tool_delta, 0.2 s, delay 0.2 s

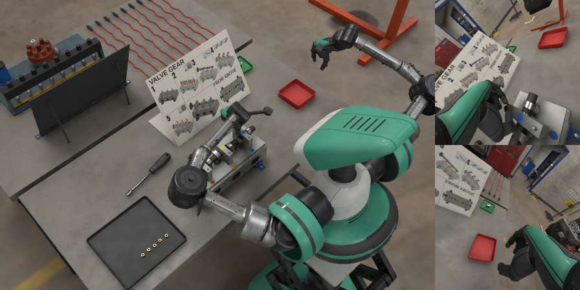R 364 1153 1265, 0 100 0, -43 1 90, 22, tips 15 21 124, 16 72 125, 6 44 74, -10 40 66, -21 39 60. L 45 1250 1030, -1 100 -1, 14 -1 -99, 8, tips 17 -30 106, 18 -63 108, 6 -44 74, -10 -40 65, -22 -40 57. Base. Camera 1404, -1 80 61, 100 2 0

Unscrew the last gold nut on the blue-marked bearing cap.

R500500500t500500500i500500500m500500500r500500500l500500500 L500497500500501586499t500500500i499500500m500500500r500500500l501500502 B500500500
